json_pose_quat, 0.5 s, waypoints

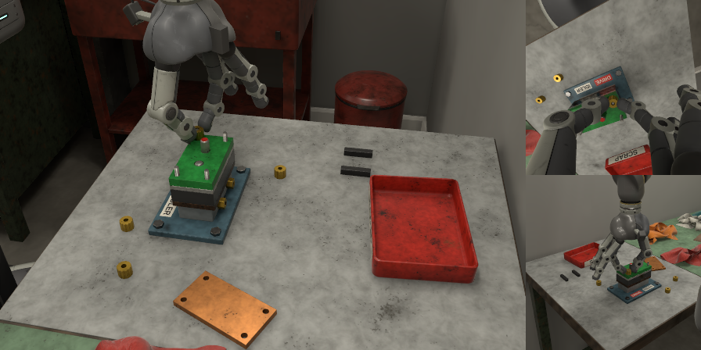R 478 64 105, 0 0 -100, 35 94 0, 11, tips 0 -19 175, 30 106 171, 0 16 177, -30 104 172. Base. Camera 780 -533 512, -26 75 -60, 95 31 -3
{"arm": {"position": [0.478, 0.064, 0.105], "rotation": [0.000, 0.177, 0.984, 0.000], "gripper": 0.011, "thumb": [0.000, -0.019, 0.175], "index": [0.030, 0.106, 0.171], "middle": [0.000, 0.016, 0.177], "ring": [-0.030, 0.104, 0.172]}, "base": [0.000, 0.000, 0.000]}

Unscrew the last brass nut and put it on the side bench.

{"arm": {"position": [0.478, 0.064, 0.107], "rotation": [0.000, -0.040, 0.999, -0.001], "gripper": 0.013, "thumb": [0.000, -0.020, 0.175], "index": [0.030, 0.105, 0.172], "middle": [0.000, 0.018, 0.177]}, "base": [0.001, 0.000, 0.001]}
